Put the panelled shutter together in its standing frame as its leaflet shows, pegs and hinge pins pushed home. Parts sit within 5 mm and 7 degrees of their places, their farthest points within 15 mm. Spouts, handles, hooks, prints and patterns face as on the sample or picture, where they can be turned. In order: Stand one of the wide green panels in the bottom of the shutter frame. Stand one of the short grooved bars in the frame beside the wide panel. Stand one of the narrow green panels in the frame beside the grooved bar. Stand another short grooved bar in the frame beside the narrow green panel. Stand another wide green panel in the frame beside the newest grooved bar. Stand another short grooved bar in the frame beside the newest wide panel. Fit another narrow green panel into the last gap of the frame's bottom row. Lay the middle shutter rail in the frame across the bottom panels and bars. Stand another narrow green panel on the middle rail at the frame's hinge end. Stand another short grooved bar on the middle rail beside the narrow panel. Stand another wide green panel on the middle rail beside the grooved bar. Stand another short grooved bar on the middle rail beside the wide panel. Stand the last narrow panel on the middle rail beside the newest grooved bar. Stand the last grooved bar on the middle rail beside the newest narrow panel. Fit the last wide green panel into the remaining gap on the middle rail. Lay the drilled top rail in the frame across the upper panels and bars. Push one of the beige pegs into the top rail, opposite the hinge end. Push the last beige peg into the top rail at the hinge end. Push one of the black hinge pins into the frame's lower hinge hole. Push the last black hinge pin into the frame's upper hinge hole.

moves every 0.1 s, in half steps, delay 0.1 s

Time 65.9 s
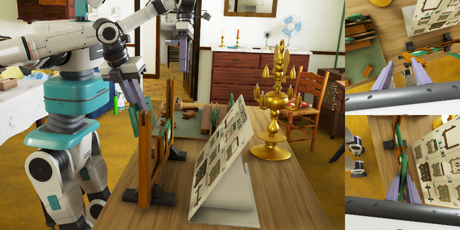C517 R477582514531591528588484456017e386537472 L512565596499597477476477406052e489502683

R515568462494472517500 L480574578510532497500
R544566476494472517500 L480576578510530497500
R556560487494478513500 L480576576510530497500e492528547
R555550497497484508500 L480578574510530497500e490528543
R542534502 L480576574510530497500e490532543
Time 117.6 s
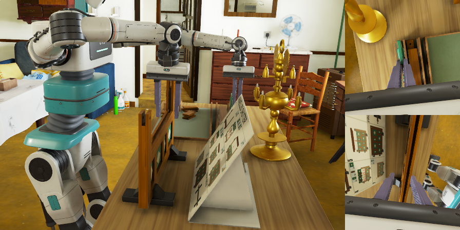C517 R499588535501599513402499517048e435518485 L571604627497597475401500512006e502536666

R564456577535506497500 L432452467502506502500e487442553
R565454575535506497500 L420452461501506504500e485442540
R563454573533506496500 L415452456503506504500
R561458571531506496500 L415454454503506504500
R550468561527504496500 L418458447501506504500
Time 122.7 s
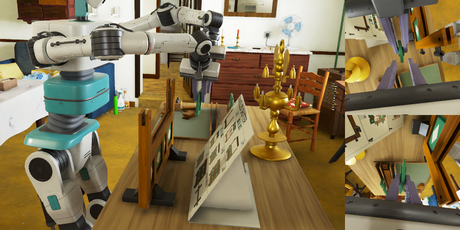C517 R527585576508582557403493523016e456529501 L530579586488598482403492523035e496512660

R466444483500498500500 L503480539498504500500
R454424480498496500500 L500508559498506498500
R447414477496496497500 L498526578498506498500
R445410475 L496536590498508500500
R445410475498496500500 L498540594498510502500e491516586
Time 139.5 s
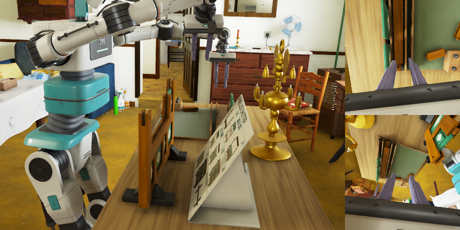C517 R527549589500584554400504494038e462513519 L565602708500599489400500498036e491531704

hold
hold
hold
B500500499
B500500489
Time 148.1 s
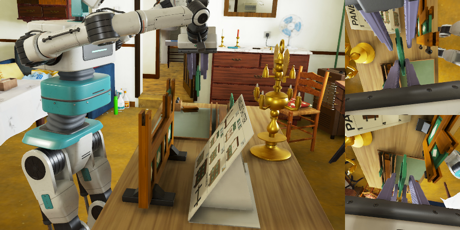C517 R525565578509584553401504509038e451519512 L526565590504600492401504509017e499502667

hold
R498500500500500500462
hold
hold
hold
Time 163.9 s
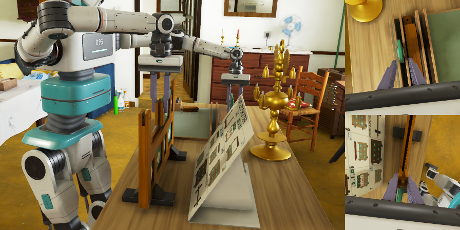C517 R492583525500600500401501515024e426513488 L574619651496593463401501512036e504542690

R498518502
R496518501
hold
hold
R498516502
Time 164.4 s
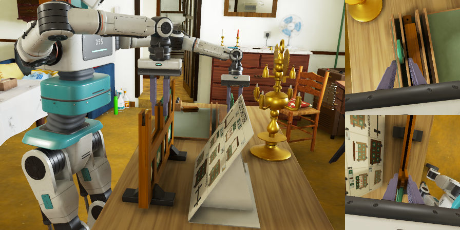C517 R492586525501600499401501515024e426514488 L574620651496593463401501512036e504543690

hold
R498512502
R500504500
R500500500502500502523 L500500500500500500464
hold
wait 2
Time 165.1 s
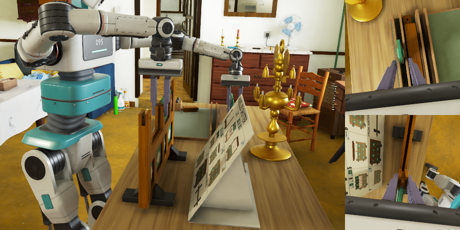C517 R492586525500600499401500515024e426514488 L574620651496593463401501512025e504543691

hold
hold
R500492500 L500492500
R500476500 L500478500
R500458502e496492501 L500462500e500476502
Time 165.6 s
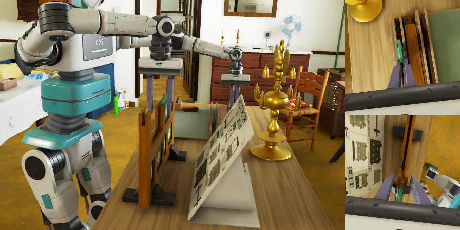C517 R492584525500600500401500515047e426514488 L574618651496593463401501512006e504542691

R503446504e497476510 L500450500
R512448516504500499500e502474514 L498442498
R527456536512500498500e516486518 L497438496
R543466556519500496491e529496522 L486444482
R555472572523500495500 L471458460
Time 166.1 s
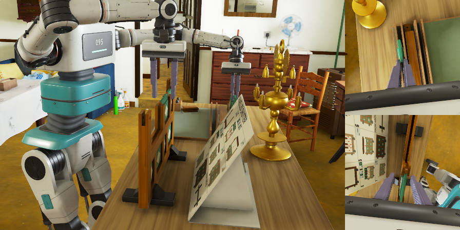C517 R496571531502600506401501515047e427509491 L573603650497593463401501511006e503535692

R562476581525500493500 L456470440500502500500
R565480585527500494500 L444474424500502498500
R565488585529500492500 L439474415500502498500
R565496585527500492500 L437474413
R566504583527500492500 L437474413500502500500
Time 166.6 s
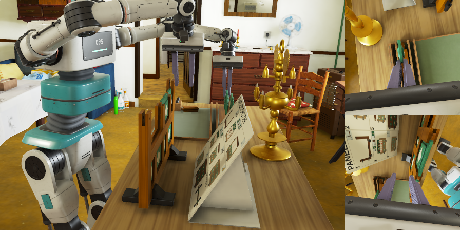C517 R513566554507595531401502515038e440512501 L560595631498593464401502513006e500528698

R566512583527500492500 L437476415e502474484
R560516577525500493500 L437476413498502500500e503472480
R552516567521500495500 L437474413500502498500
R538518551515500494500 L440476417500502498500
R520522531 L446478424
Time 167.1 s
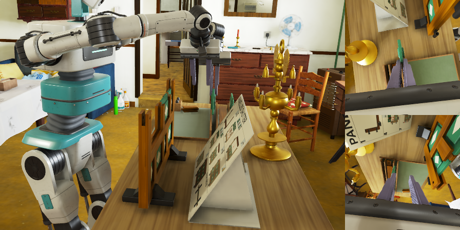C517 R529570575511585551401503515038e452521512 L542588607499594465401504514006e500522693

R508516515502500498500 L454482437498502500500
R503508506 L470486456
L483492476
hold
hold
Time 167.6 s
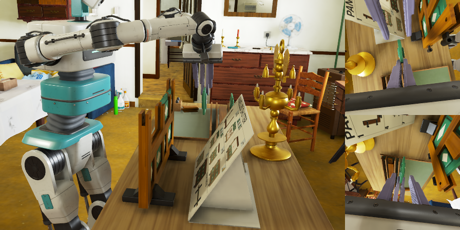C517 R530573578512584553401504515038e454524514 L533585594499593464401505515006e502518686

hold
L500500500
R500502500
R501510506
R502522512
R504530517
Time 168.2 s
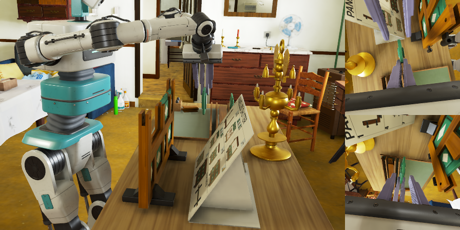C517 R531573578512584553401504515038e454525514 L533585594499593464401505515006e502518686

R506534519
R505536521
R505536521
R504530517
R504524513
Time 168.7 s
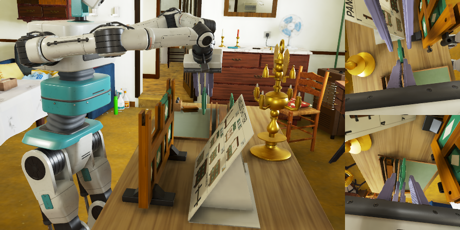C517 R532583584512584553401504515038e456529516 L533585594499593464401505515006e502518686

R503514506
hold
hold
R498498500500500500462
hold
hold
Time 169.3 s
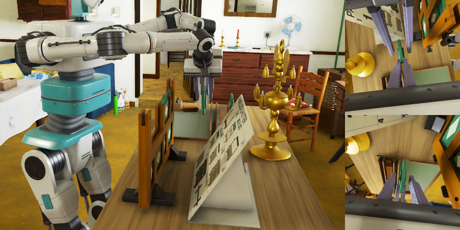C517 R532586585512584552401504515038e457530517 L533585594499593464401505515006e502518686

hold
hold
hold
L500500500500500500529
hold
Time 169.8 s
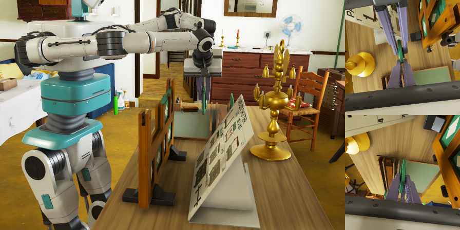C517 R532586585512584552401504515016e457530517 L533585594499593464401504515006e502518686

hold
hold
hold
hold
L500498502
L501482506
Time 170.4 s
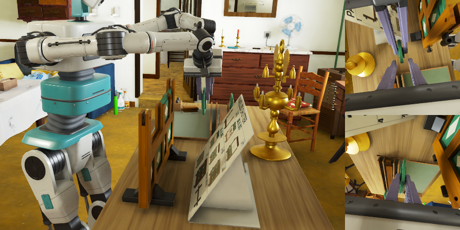C517 R532586585512584552401504515016e457530517 L533585594499593464401504515035e502518686

R500498500 L500466514500500500516
R500482500 L501458524502502500500e488480515
R500458500 L499462536502506498500
R497430496 L497484556504514497500
R493412489 L492512576506522497500
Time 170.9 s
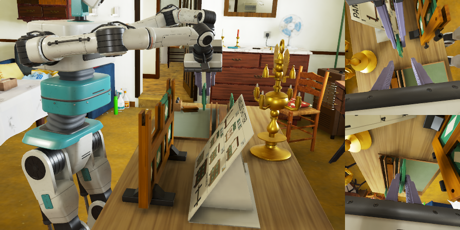C517 R532580585512584553401504515016e456528518 L533576601499594465402506519051e500515690

R482408467500502502500 L492530594507528495500
R469420447 L492538602509532495500
R457442428 L490538604511534495500
R451464413500498502500 L490538606511534493500e464522558
R448478408 L492538606509532493500
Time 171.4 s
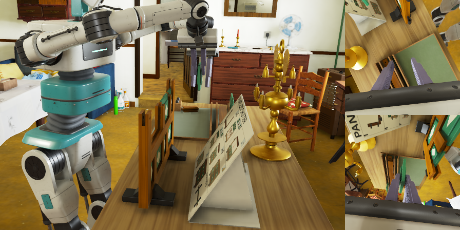C517 R524559571512585552401504516016e450518510 L531585628495596473412508546051e493522706

R446484408 L492536606509532495500
R446486408499500504500 L492538606511532495500
R446484406 L492538606511532493500
R446484406e442496454 L492536606511534493500
R446484406 L492536606509534493500
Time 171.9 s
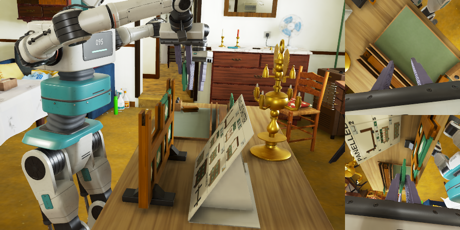C517 R510554545511585552401503516016e435518493 L528595657494598483430508571051e481531721

R446486406 L494536606509532493500
R446486408 L494536606511532495500
R446488408499498504500 L494536604511534495500
R449494411 L494538604511534493500
R457514426500500502500 L494536606511532493500
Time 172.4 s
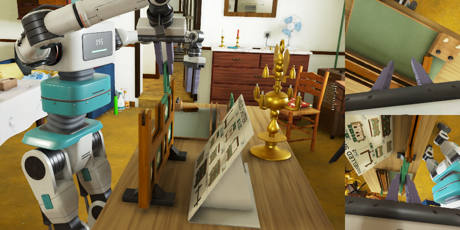C517 R495550520509585552401501515016e419519483 L526605686496600493457505590051e467540731

R467540443 L494536602509530493500
R482574467 L495536586507526495500e458528513
R494594487500500502500 L497534566506522497500
R498594502 L499534538504512497500
R501580508 L498532514502504498500
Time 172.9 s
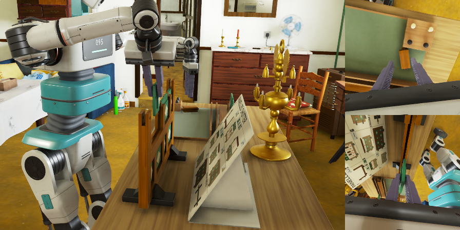C517 R489567509508585552401500515016e411526477 L525615709500600500480500598051e455547735

R502556512 L500518502
R504536513
R503518508e500498500
L500500500
hold
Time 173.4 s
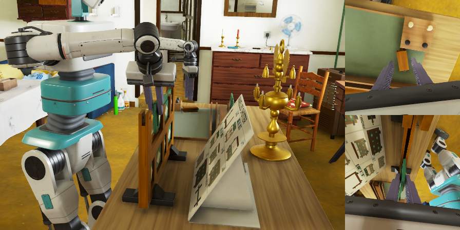C517 R489579512508585552401500515016e409531476 L525618710500600500481500598051e454547735

hold
R502506500498500502500 L498512500
R502512500 L498528500
R502516500 L498542500
R502516500 L500546500
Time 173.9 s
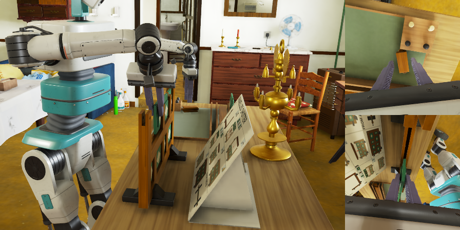C517 R490581512508585551401500515016e410531476 L524623710500600500481500598051e454547735

R501512506 L500546500
R502508512 L500540500
R502504516 L500532500
R502502514 L500522500
R501502508 L500510500
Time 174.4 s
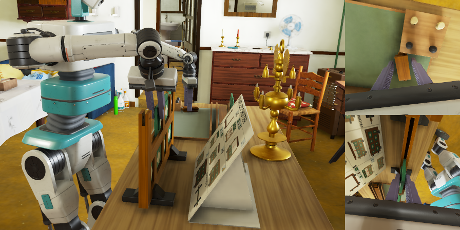C517 R490583514508586551401500515016e410532476 L524634710500600500481500598051e456546735

R499504504 L500502500
R499504504
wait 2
R501502504500500500531 L500500500500500500460
L502500500500500500460
L502500502500500500460
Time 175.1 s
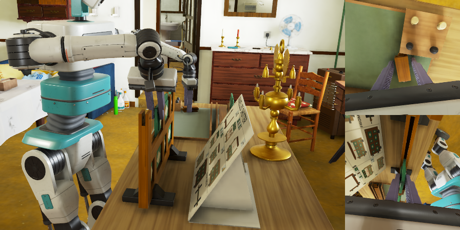C517 R490583514508585551401500515016e410532476 L524634710500600500481500598051e456546735

L500502502500500500460
L500502500500500500490
L500502500500500500490
L500502500500500500490
hold
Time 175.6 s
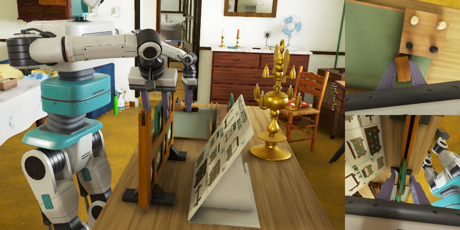C517 R490584515508585551401500515047e410532476 L524634710500600500481500598035e456546735

R499492496 L500492500
R498478488 L500476500
R497462477 L501458496500498500500
R496452471 L497444492500498502500
R496450483499498496500 L491442475499496506500
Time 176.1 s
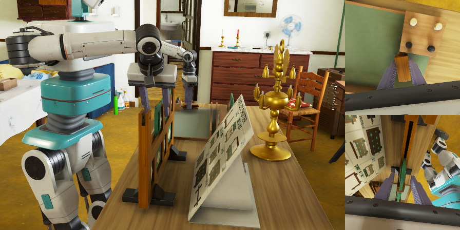C517 R490579512508585551401500516047e410531476 L524629710500600500480500598035e455546735

R497456506499496492500 L485446450497490510500
R501460534500492486500 L481448427496484514500
R505464567499488480500 L479448416494482515500
R506464588497486473500 L477448412494482517500
R505460598498484469500 L475448412494482517500
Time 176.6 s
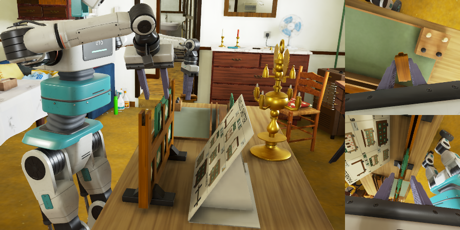C517 R490567518514585551401511510047e408527476 L520614695491600497470500595035e460544733

R507460598500484470500 L475448412494482515500
R507460600500484472500e503484504 L475448412494480515500
R507462602500482470500e509480507 L475448412494480515500
R507468602500482470500 L477448412494482515500
R507476602500484470500 L478446410494482517500
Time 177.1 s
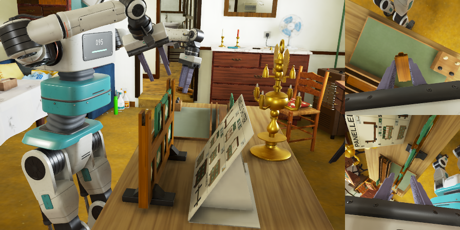C517 R491557545530579553408538494047e407524477 L514599671478597489453499588035e472538728

R506484604500484470500 L478446410492480517500e536468471
R506494606500482470500 L477446412492480515500
R506502606498482469500 L477446412494482515500
R508510606498484469500 L478448410494482515500
R508516604500484470500 L478448410494480515500
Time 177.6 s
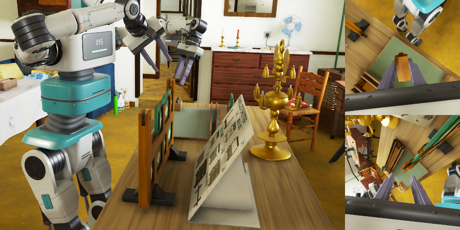C517 R493553574542570558425563479047e416521480 L508584646467592479438495579035e483530718

R504518603500484470500 L479448416494482515500
R504518603500484470500 L480452423494484513500e523474467
R505516600500486472500 L484464439494486511500e516478474
R506516590499486474500 L489476458495490507500
R509516570498490482500e553510539 L495486477
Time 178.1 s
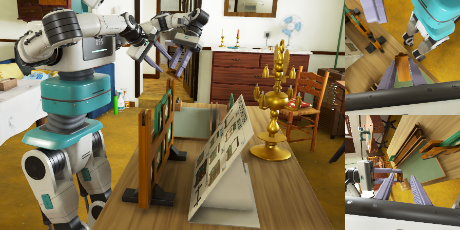C517 R494557603551557564449580469047e431518490 L502571624459586470428490568035e491523709

R514516544501496490500e538512531 L499494490498498502500
R513512522 L500498498
R507506507500500500500
hold
hold
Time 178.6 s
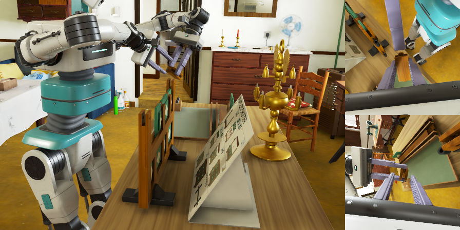C517 R496561614553552567458585467047e440520497 L502569621458585467426490566035e492522708

hold
hold
R509510509
R518520519
R523526525
R522526529
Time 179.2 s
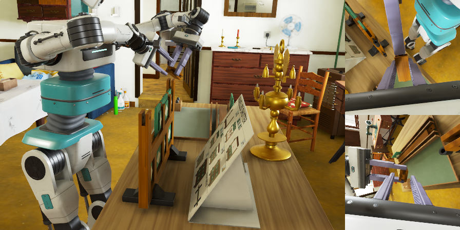C517 R498563616553553567458584467047e443522499 L501569621458585467426490567035e492522708

R521524525e525520524
R517520520e519512521
R511512511e511508511
Re503504504
hold
